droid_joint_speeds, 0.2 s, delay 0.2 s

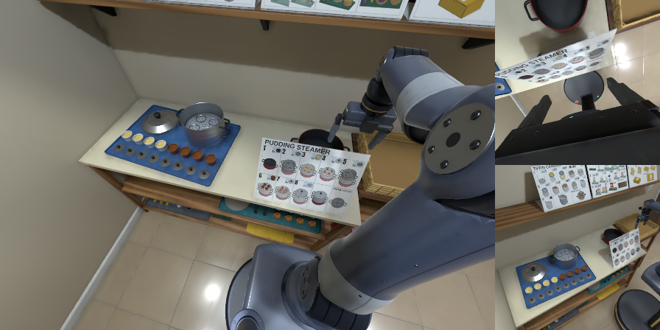R joints 6 18 83 0 80 -6, 464 -44 1177, 0 0 -100, 0 -100 0, 110. Torso joints 577. Base. Head 14 54. Camera 11 170 1593, 56 14 -81, 24 -97 0

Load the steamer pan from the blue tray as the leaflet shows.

[0.00, 0.00, 0.00, 0.00, 0.00, 0.00, 0.00, 0.000, 0.054, 0.297, -0.01, 0.00, 0.00]
